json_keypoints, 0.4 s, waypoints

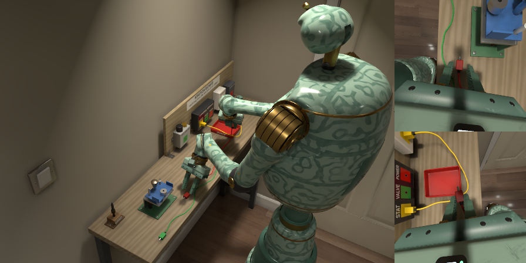R 487 -242 949, 16 -48 -86, -95 -32 1, 17. L 403 181 888, -1 49 -87, 100 1 0, 33. Base. Camera -317 1005 1982, 51 -62 -59, -76 -65 2
{"right": {"points": [468.3, -183.5, 1052.6, 504.4, -235.7, 949.1, 469.6, -247.5, 949.5]}, "left": {"points": [403.4, 121.8, 992.8, 429.1, 181.2, 888.3, 376.4, 180.7, 888.4]}, "base": [0.0, 0.0, 0.000]}

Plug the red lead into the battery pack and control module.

{"right": {"points": [468.3, -183.5, 1052.6, 496.4, -238.4, 949.2, 477.5, -244.8, 949.4]}, "left": {"points": [403.5, 122.7, 976.8, 428.8, 182.0, 872.3, 376.1, 181.2, 872.3]}, "base": [0.0, -0.1, 0.000]}
